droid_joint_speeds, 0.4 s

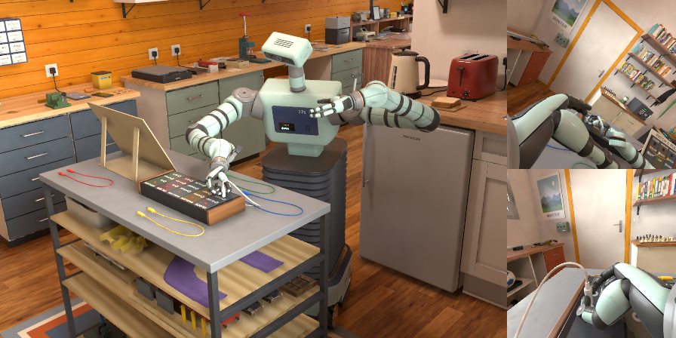R joints 86 38 -55 74 39 -54 127, 773 -42 66, 46 64 -61, 86 -49 14, 2, tips 18 28 91, 16 47 91, 5 38 53. L joints 53 88 -4 115 130 -46 88, 515 188 301, -3 -98 -17, -99 0 13, 81, tips 13 10 103, 18 -89 104, 3 -89 105. Torso joints 111. Base. Camera 2206 635 748, -87 -35 -35, -36 93 -4

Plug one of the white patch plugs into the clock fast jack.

[-0.01, 0.00, 0.00, 0.00, -0.01, 0.01, 0.00, 0.99, 0.000, 0.012, -0.010, 0.002, -0.009, -0.009, 0.000, 0.000, 0.000, 0.00, 0.00, 0.00, 0.00, 0.00, 0.00, 0.00, 0.00, 0.000, 0.000, 0.000, 0.000, 0.000, 0.000, 0.000, 0.000, 0.000, 0.000, 0.000, 0.000, 0.000]
